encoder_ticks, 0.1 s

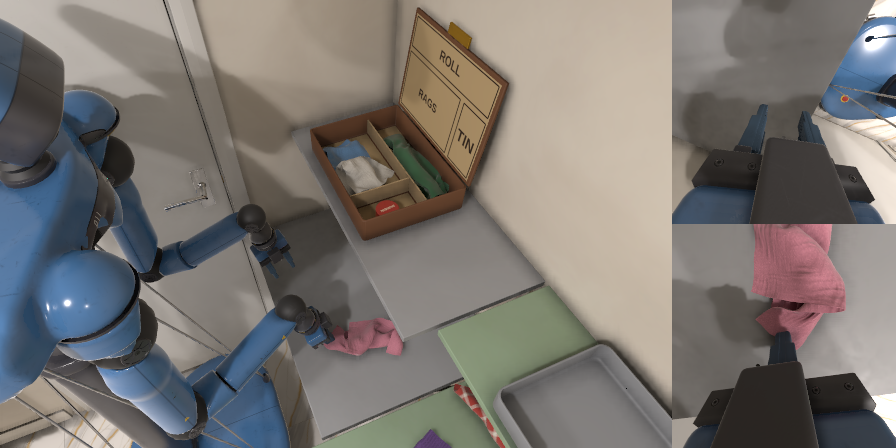R joints -26 -7 108 -9 -82 26, 440 -78 18, 36 0 -93, 0 -100 0, 0. L joints -12 -11 129 3 -105 -67, 385 143 102, 20 -9 -97, -96 -19 -18, 46. Torso joints 662. Base. Camera 303 -669 1196, 20 63 -75, 93 -36 -5
1749,1967,3277,1942,1118,2346,0,1917,1923,3515,2080,849,1285,46,662,0,0,2048

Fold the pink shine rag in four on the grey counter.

1751,1967,3271,1944,1120,2346,0,1917,1924,3515,2080,848,1285,46,662,0,0,2048
